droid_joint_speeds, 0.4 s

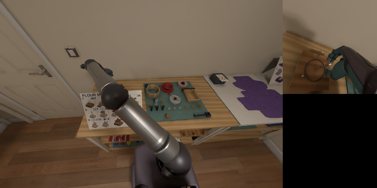R joints -51 57 -27 45 -10 61 62, 654 389 217, 0 0 -100, 94 -33 0, 28, tips 15 25 124, 23 68 125, 6 68 125, -10 40 66, -22 39 59. Torso joints 716. Base. Camera 20 150 748, 65 -5 -76, -8 -100 0

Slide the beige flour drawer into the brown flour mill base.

[0.00, 0.01, 0.00, 0.03, 0.00, -0.03, 0.01, 0.71, 0.000, 0.000, 0.000, 0.000, 0.000, 0.000, 0.000, 0.000, 0.000, 0.000, 0.000, 0.000, 0.000, 0.000, 0.000, 0.000, 0.000, 0.000, 0.000]
